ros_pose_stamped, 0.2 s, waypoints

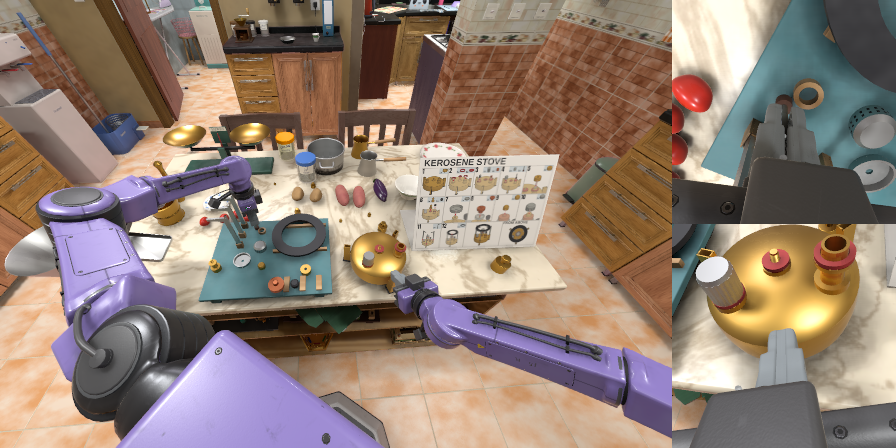R 488 69 94, 54 65 -53, 77 -64 1, 0. L 447 566 82, 0 0 -100, -57 -82 0, 6. Base. Head 31 49. Camera 114 39 702, 56 34 -75, 51 -86 0
right_pose: {position: {x: 0.4880, y: 0.0692, z: 0.0940}, orientation: {x: -0.793, y: -0.372, z: -0.438, w: 0.202}}
right_gripper: {position: 0.0000}
left_pose: {position: {x: 0.4474, y: 0.5663, z: 0.0823}, orientation: {x: -0.955, y: 0.297, z: -0.002, w: 0.001}}
left_gripper: {position: 0.0062}
base: {forward: 0.0000, left: 0.0000, turn_left: 0.000}
head: {pan: 0.541, tilt: 0.855}

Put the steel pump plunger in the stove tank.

right_pose: {position: {x: 0.4890, y: 0.0692, z: 0.0840}, orientation: {x: -0.798, y: -0.373, z: -0.430, w: 0.199}}
left_pose: {position: {x: 0.4488, y: 0.5661, z: 0.0891}, orientation: {x: -0.955, y: 0.297, z: 0.000, w: 0.000}}
left_gripper: {position: 0.0000}
head: {pan: 0.539, tilt: 0.855}
